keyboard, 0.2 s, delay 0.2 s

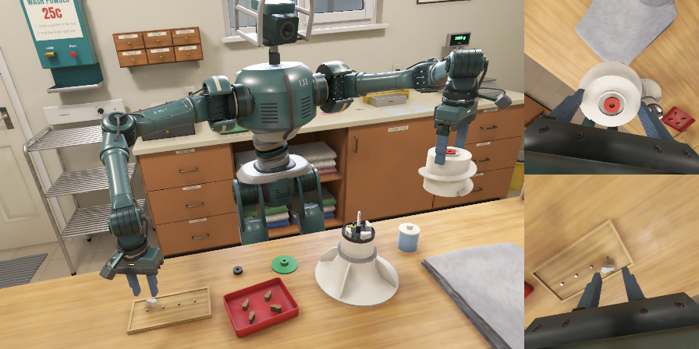R -340 611 654, -1 100 1, -99 -1 12, 36. L 433 338 771, 1 100 0, -76 1 -65, 93. Base. Camera 1508, -3 43 90, 100 7 0

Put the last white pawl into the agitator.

R> d1 f1 e1 L> x8
